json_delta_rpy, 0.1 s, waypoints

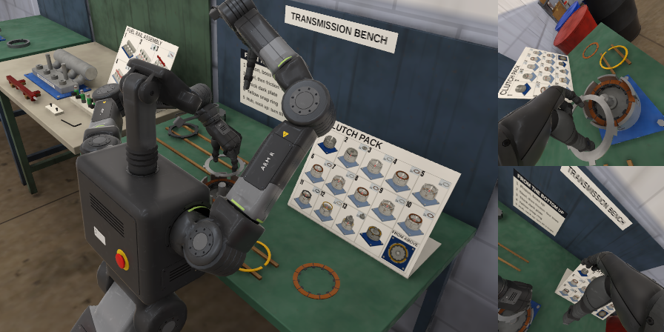R 435 49 1272, -1 0 -100, 100 0 -1, 96, tips 15 -12 123, 21 106 124, 4 106 125, -13 107 122, -28 104 102. L 381 136 984, 11 1 -99, -15 99 -1, 47, tips 11 2 125, 21 -80 127, 5 -40 64, -10 -38 59, -21 -38 54. Base. Camera -355 -711 1713, 59 60 -55, 72 -69 2

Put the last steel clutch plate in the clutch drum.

{"right": {"position": {"x": 0.0, "y": 0.0, "z": -0.2}, "rotation": {"roll": 0.1, "pitch": -0.2, "yaw": 0.0}}, "left": {"position": {"x": -41.0, "y": -36.1, "z": -1.3}, "rotation": {"roll": -0.5, "pitch": -0.7, "yaw": 1.3}, "grip": 0.89, "thumb": {"thumb_x": -1.3, "thumb_y": 26.2, "thumb_z": -10.3}, "index": {"index_x": 1.6, "index_y": -23.7, "index_z": -2.9}, "middle": {"middle_x": 0.0, "middle_y": 0.0, "middle_z": -0.1}, "ring": {"ring_x": -0.2, "ring_y": -0.4, "ring_z": -0.9}, "little": {"little_x": 0.4, "little_y": 0.5, "little_z": 0.1}}, "base": {"forward": -0.6, "left": -0.2, "turn_left": 0.0}}
